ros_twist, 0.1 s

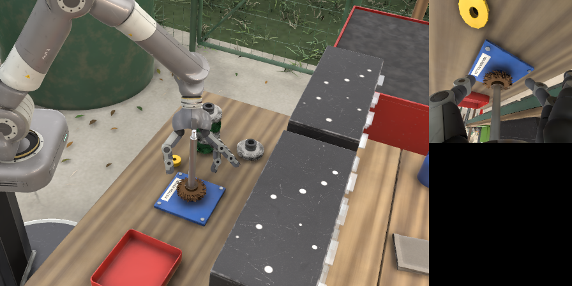R 550 26 81, 7 -45 -89, 99 14 0, 107, tips 0 -66 176, 30 124 157, 0 64 178, -30 124 157. Camera 562 -985 1012, 4 77 -64, 100 1 7

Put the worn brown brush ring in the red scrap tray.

twist: {linear: {x: 0.003, y: -0.104, z: -0.059}, angular: {x: -0.01, y: -0.01, z: -0.04}}
gripper: {position: 0.107}
thumb: {thumb_x: 0.000, thumb_y: 0.000, thumb_z: 0.000}
index: {index_x: 0.000, index_y: 0.000, index_z: 0.000}
middle: {middle_x: 0.000, middle_y: 0.000, middle_z: 0.000}
ring: {ring_x: 0.000, ring_y: 0.000, ring_z: 0.000}
